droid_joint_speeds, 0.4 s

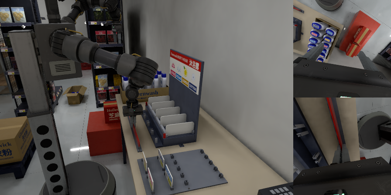R joints 72 45 -110 119 -66 -27 83, 364 -289 34, 0 0 -100, -98 21 0, 3. L joints -39 142 51 103 -78 36 145, 494 343 449, 0 0 -100, 0 100 0, 110. Torso joints 791. Base. Camera 25 -1207 607, 39 84 -38, 90 -43 -1

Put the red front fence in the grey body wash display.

[0.36, 0.04, 0.02, 0.20, -0.20, 0.29, 0.21, 1.00, 0.00, 0.00, 0.00, 0.00, 0.00, 0.00, 0.00, 0.00, -0.001, 0.000, 0.000, 0.000]
